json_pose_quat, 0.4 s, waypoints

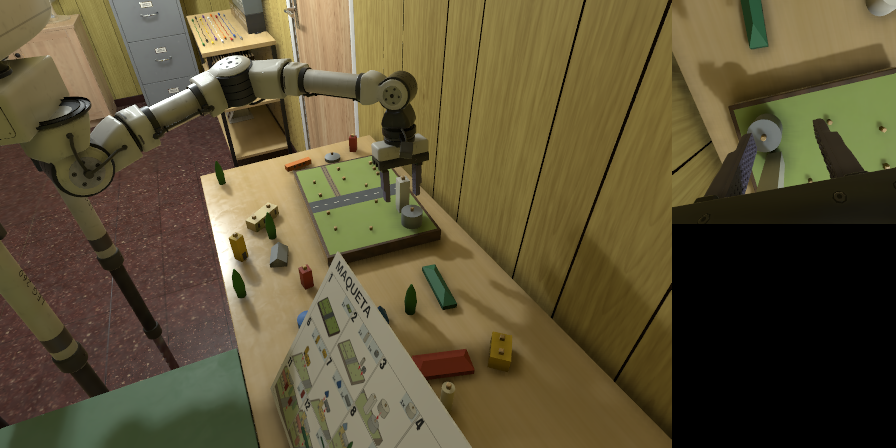R 873 -23 141, 2 -14 -99, -99 -12 0, 59. Base. Camera 646 -781 686, 8 78 -62, 98 -16 -8
{"arm": {"position": [0.873, -0.023, 0.141], "rotation": [0.046, 0.746, -0.662, 0.053], "gripper": 0.059}, "base": [0.000, 0.000, 0.000]}

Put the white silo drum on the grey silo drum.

{"arm": {"position": [0.778, -0.140, 0.104], "rotation": [0.015, 0.747, -0.665, 0.014], "gripper": 0.070}}
